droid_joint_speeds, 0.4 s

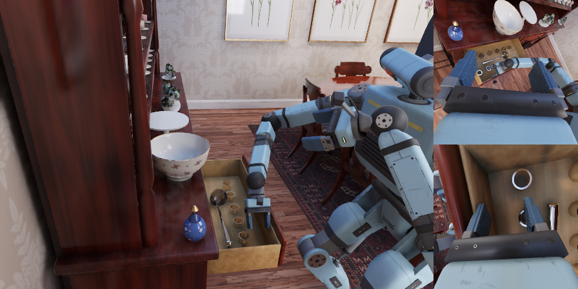R joints 62 29 -92 92 -97 42 -34, 554 -15 104, 2 61 -79, 100 0 3, 60. L joints 63 47 -29 129 -108 71 46, 516 192 609, 64 -66 -39, -56 -75 36, 94. Torso joints 333. Camera 896 871 931, -16 -88 -46, -99 16 4

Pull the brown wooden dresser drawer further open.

[0.01, -0.08, 0.07, -0.23, 0.18, 0.06, -0.23, 0.45, 0.00, 0.00, 0.00, 0.00, 0.00, 0.00, 0.00, 0.00, 0.000]
